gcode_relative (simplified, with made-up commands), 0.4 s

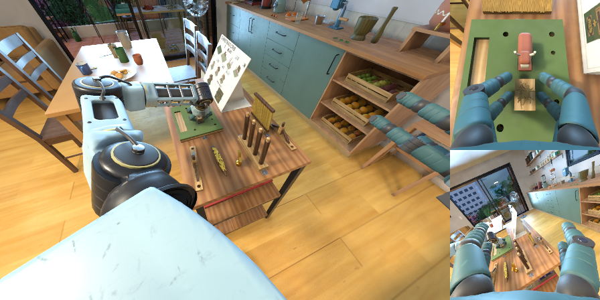R 440 5 386, 58 81 -7, 73 -56 -38, 112, tips 19 -66 131, 19 66 131, -19 66 131, -19 -66 131. L 421 633 50, 17 54 -82, 95 -32 -1, 40, tips 19 29 131, 19 -27 131, -19 -29 131, -19 29 131. Base. Head 49 50. Camera 103 60 540, 42 49 -77, 76 -65 0

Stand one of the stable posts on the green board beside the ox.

T2 G91 G1 X-1.3 Y-2.4 Z5.8 A0.0 B0.0 C0.0 S43.2
T2 M100 (middle) 0.0 1.9 0.6
T2 M100 (ring) 0.0 -2.0 0.6
